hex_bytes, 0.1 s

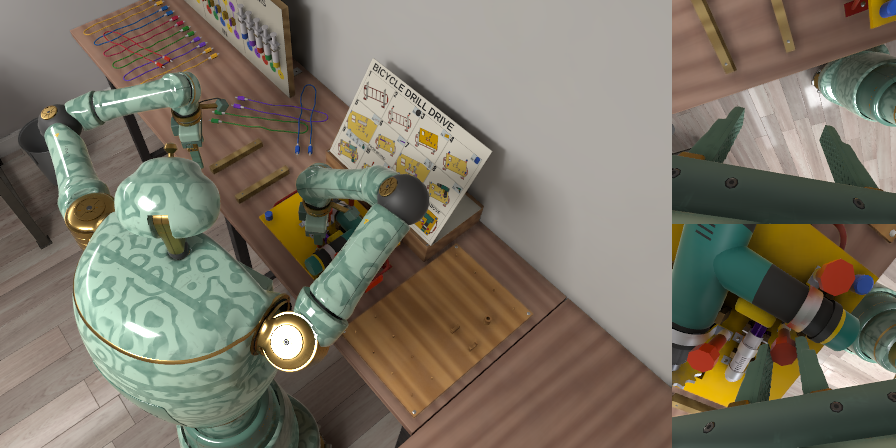R -44 1204 786, 0 100 0, -12 0 -99, 25. L -355 1123 991, 1 100 0, 13 0 -99, 81. Base. Camera 1349, 0 83 56, 100 0 0

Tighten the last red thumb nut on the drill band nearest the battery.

800800800800800800D9980080080080080080043C800800800
